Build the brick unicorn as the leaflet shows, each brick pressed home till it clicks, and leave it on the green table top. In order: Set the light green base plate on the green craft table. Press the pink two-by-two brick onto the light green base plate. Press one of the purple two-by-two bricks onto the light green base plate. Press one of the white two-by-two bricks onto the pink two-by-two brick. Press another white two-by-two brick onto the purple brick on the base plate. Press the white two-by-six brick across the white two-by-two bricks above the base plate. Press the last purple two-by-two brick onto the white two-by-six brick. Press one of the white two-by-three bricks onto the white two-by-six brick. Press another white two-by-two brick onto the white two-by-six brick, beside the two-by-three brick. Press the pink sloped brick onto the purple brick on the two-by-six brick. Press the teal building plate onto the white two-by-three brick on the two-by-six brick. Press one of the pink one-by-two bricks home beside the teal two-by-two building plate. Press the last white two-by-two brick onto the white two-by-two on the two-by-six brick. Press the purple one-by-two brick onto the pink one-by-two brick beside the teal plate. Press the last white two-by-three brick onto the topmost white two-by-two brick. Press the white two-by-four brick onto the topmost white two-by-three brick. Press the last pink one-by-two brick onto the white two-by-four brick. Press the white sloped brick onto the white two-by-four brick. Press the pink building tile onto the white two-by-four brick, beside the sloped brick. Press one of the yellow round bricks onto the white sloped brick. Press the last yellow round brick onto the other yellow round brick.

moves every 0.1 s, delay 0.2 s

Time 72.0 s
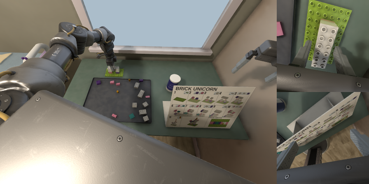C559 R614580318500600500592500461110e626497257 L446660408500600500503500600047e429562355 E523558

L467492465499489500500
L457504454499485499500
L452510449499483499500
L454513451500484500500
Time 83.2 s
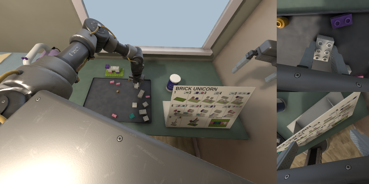C559 R614580318500600500592500461110e626497258 L497671370500600500595500469030e453560356 E523558

L500493499
L498485500500501500500
L493471505501505500500
L485464510500511500500
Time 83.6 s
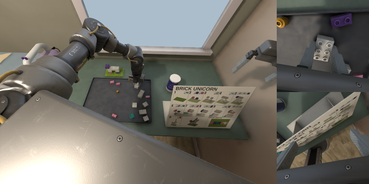C559 R614580318500600500592500461110e626497257 L497669370500600500595500469030e453560356 E523558

L470464522500522500500e469475503
L455471531499532501500e461484502
L446478539500539500500e456489500
L444482541500540500500e461491498
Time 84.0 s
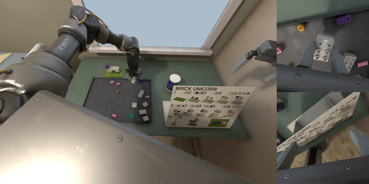C559 R613580318500600500592500461110e626498258 L489657376500600500587500450030e445551357 E523558

L443483541500541500500e465493497
L443482540500541501500e472496496
L444482540500541501500e477499497
L446484539500539500500e483502498
